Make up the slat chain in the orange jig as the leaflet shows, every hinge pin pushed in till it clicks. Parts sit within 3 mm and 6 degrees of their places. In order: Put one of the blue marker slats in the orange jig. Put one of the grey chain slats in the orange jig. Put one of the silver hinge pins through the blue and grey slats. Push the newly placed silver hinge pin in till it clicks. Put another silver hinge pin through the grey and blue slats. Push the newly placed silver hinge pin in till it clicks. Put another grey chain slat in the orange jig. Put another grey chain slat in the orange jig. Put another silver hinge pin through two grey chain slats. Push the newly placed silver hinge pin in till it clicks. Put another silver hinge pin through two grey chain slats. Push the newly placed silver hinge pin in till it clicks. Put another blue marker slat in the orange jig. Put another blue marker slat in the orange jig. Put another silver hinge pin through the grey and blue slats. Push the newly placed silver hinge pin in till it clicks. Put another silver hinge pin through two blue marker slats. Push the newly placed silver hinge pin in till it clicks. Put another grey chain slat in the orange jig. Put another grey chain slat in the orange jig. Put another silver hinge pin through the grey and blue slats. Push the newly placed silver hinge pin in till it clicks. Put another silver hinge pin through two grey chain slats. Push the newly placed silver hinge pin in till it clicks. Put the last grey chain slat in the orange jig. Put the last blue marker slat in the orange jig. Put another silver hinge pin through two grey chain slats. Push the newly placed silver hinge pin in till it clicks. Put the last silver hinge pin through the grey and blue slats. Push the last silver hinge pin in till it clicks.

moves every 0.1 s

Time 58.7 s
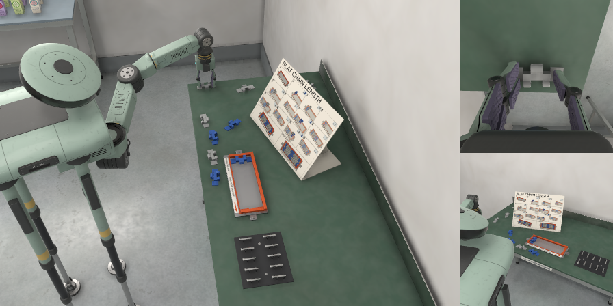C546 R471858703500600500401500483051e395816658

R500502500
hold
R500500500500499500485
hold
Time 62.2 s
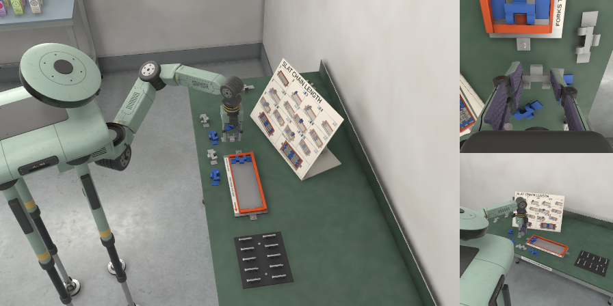C546 R501847602500600500401500485042e424802645

R518500442e537494476
R517500446e534496475
R515501451500501500500
R511502464
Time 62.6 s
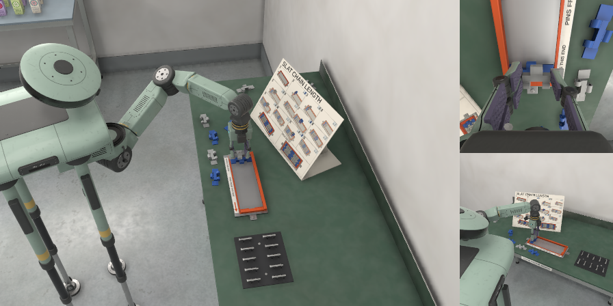C546 R508847579499600500401499485042e439800634

R507504478
R503511491499500499500
R501517497
R500517500
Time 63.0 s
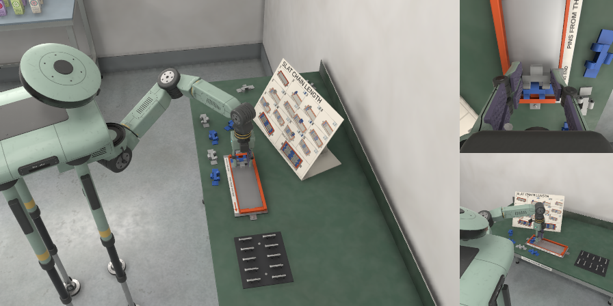C546 R510852573500600500401500486042e442801632

R500511501
R500505501
R500502500
hold
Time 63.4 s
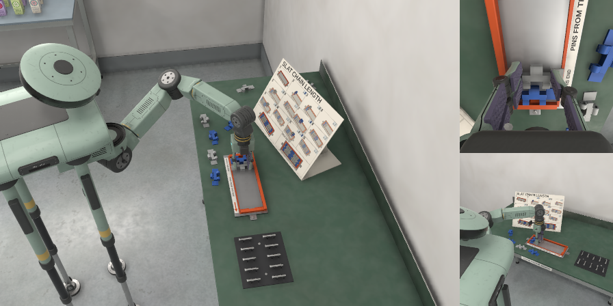C546 R510855573500600500401500486042e442803632

hold
hold
R502500500
R504500501
R503502501
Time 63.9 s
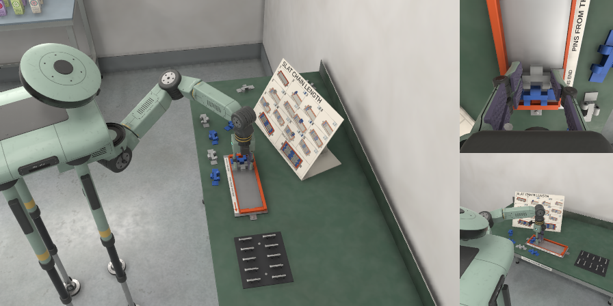C546 R511855573500600500401500486042e443803632

R501504502
R500504504
R500503505
R500502506
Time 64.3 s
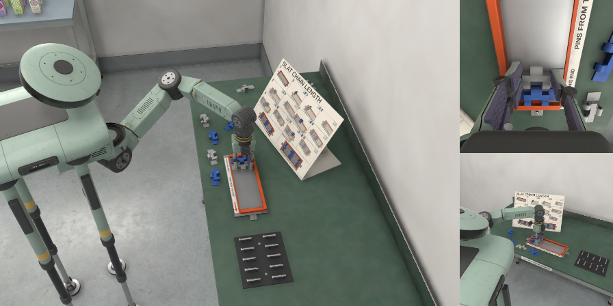C546 R511856574500600500401500486042e442803633

R500501506
R500501506
R500501506
R500501505
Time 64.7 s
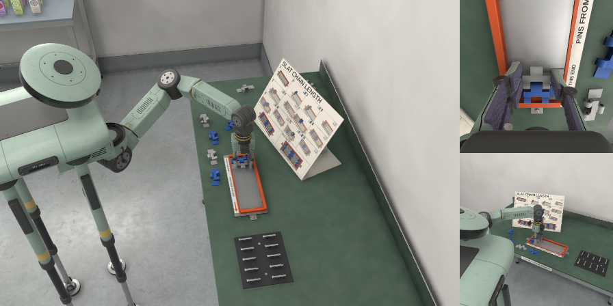C546 R511856576500600500401500486042e441804634

hold
hold
hold
R501501501500500500510
R501501501500500500508
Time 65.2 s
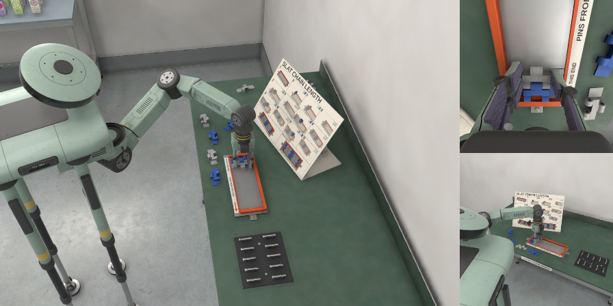C546 R511856577500600500401500486043e441804634

hold
hold
R499493500
R499481500
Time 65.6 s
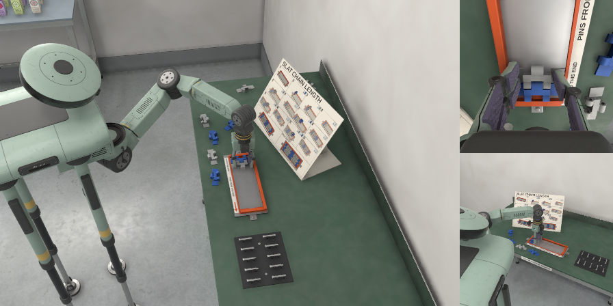C546 R511856577500600500401500486050e441803634

R500476498500503500470
R501481494500508500500
R502489489499518500500
R503494481498529500500
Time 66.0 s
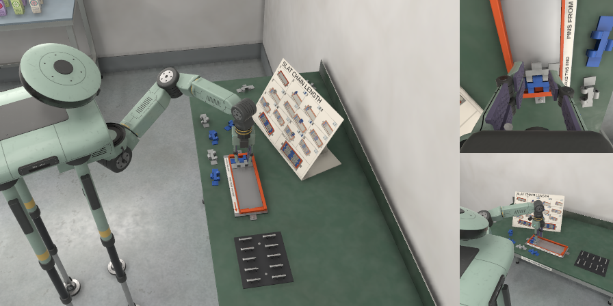C546 R511848575500600499400500499032e442801632

R504498475498538500500e519513490
R505500471498545501500e523516486
R505500470498547501500e524515483
R505500470498547502500
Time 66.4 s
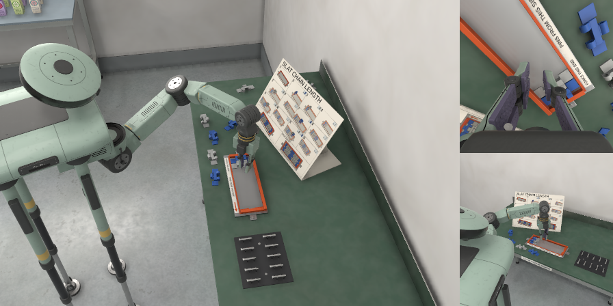C546 R513847563497600496419500558020e451807626

R505500470498548502500
R505501470498549502500
R504500470499548502500e517497472
R504500470499548503500e516494469
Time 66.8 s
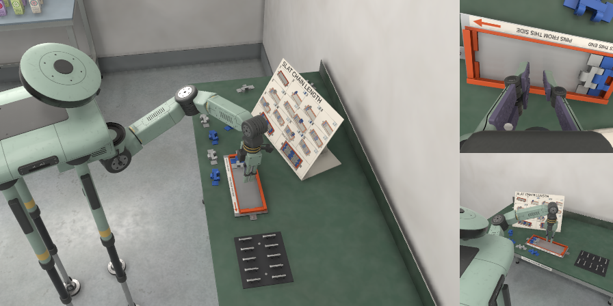C546 R515847550491600498477500597020e460809615

R505499471500547503500
R505500470500549503500e514494466
R505501470501549502500e512492465
R505500470501549502500
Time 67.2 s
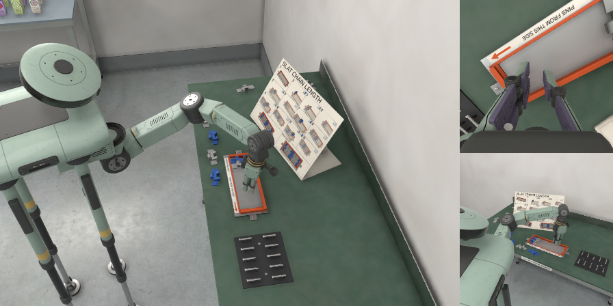C546 R517847538488599506545500589020e466806600

R505500470501549502500
R505500470502548502500
R505500471502547501500
R506500470502549500500
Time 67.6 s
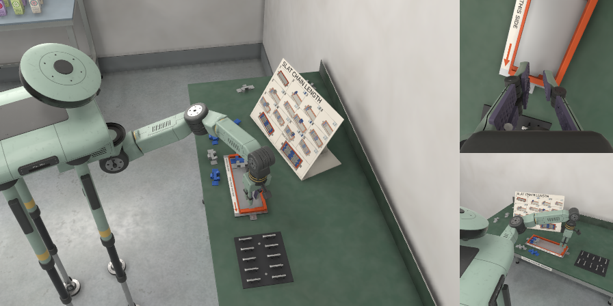C546 R519847525493598516593501538020e471807585

R506500470503549500500
R506500471503547500500
R506500470502548499500
R506500470502548498500
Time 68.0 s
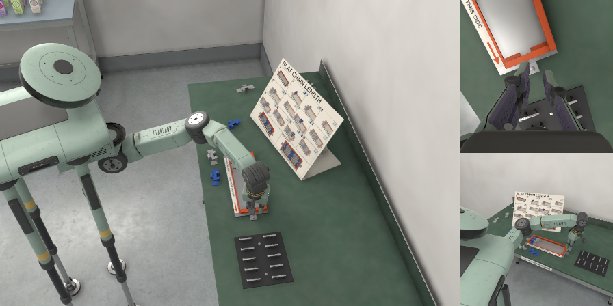C546 R522847512506598520595500468020e472807575

R505499469502549498500
R505499470502548498500
R506501471501546498500
R505505473501543498500
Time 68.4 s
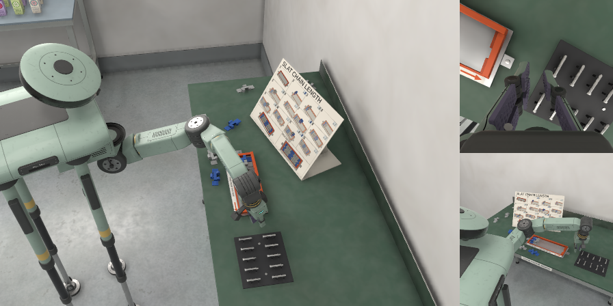C546 R524847499522597513551500414020e472807570

R504509478501534498500
R502513485500523498500
R502512492500513499500
R501506498500505500500
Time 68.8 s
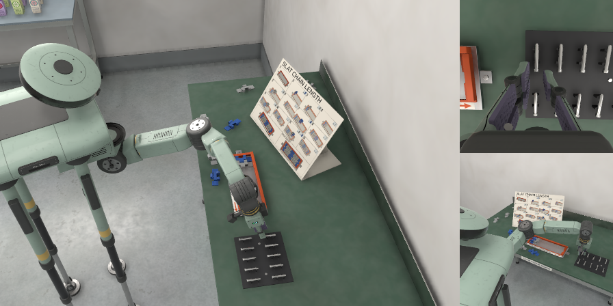C546 R525851492527596505517500401020e473810570

R500501499
hold
hold
R499505501
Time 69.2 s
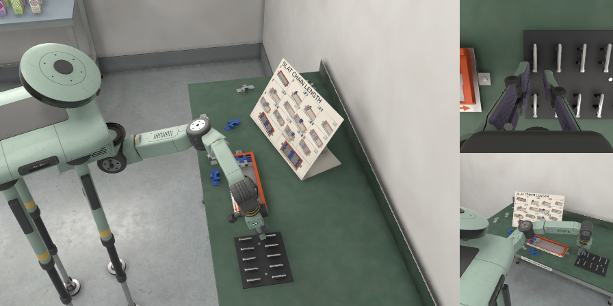C546 R525852492527596504515500401020e473811570

R498510502
R499512501
R500510500
R500507500
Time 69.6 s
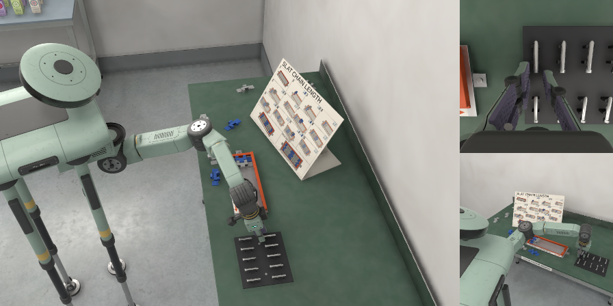C546 R525857492527596504515500401020e473812571

R500504501
hold
R500501500
R500500499500501500496
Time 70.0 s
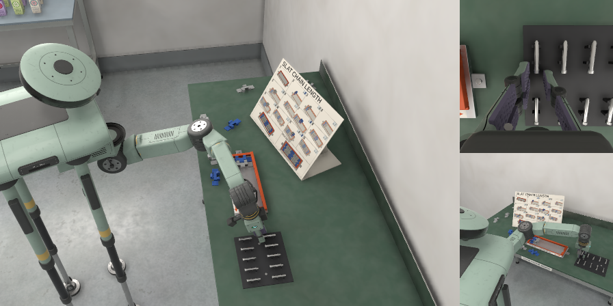C546 R525857492527596504515500401020e474813572

R500500500
R500500500
R500500500500500500483
hold
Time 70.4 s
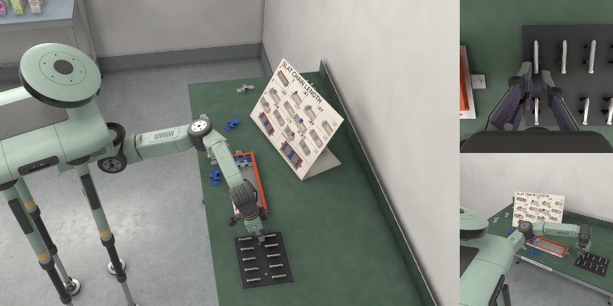C546 R525857492527596504514500401010e474813572

hold
hold
hold
hold
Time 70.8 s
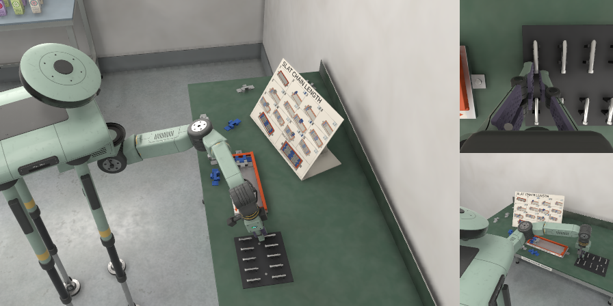C546 R525857492527596504514500401008e474813572

hold
hold
R500486500
R500474501
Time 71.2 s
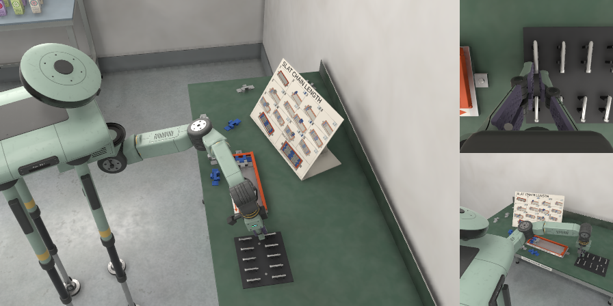C546 R525854492527596504514500401007e473812571

R497478507
R494492516
R489500530501500500500
R483501543502500501500e495500543
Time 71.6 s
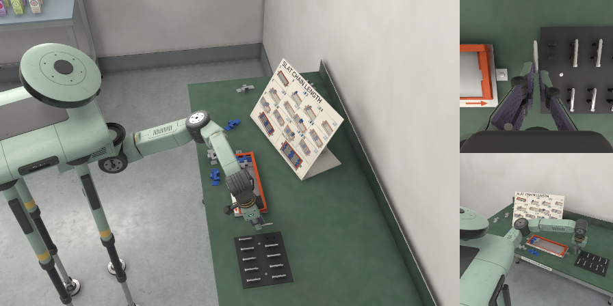C546 R521850501528596505514501401007e472809578

R479500554503500501500e491500552
R477500558503500501500e487500553
R476500560504500501500
R476500561504501502500
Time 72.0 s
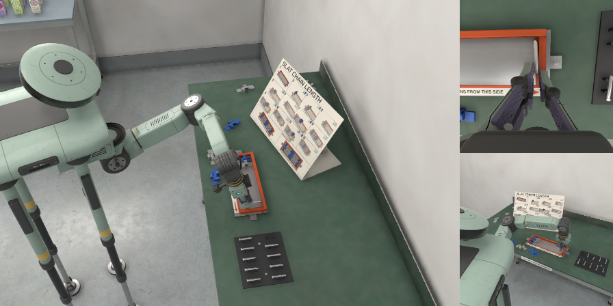C546 R512850526528596509513505401007e466809601

R477500560504501502500
R476501560
R476500560503500501500
R476500561504500501500e461496546
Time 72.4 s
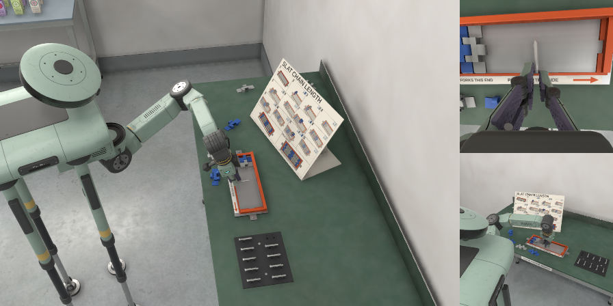C546 R502850551527595512512509401007e454809623

R476500561504500502500e454491544
R476501560504500502500e452495541
R478502556503500501500e455504536
R482502549503500501500e461509530
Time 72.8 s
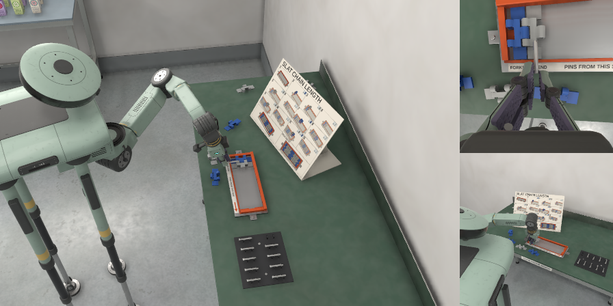C546 R493850573526595516512513402007e434808641

R486504537
R491506523
R497511509501500500500
R499514503
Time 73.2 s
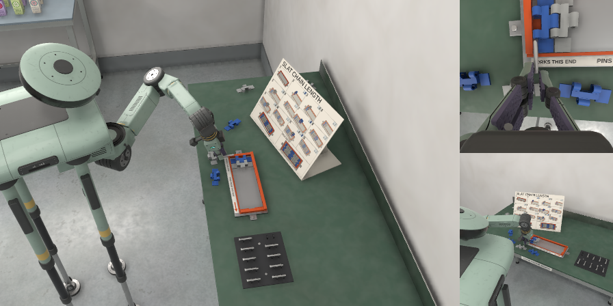C546 R489854584526595518511516402007e425812648

R500513500
R500509500
hold
hold
R500504500
